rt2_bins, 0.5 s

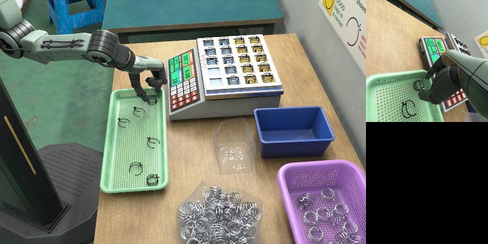R 182 -449 48, -5 -19 -98, 96 -29 0, 20, tips 19 29 149, 20 84 150, 8 52 89, -13 49 79. Base. Camera -580 -956 822, 62 33 -71, 43 -90 -4

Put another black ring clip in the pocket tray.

0 128 129 110 128 128 128 211 128 128 128 128 128 128 128 128 128 128 128 128 128 128 128
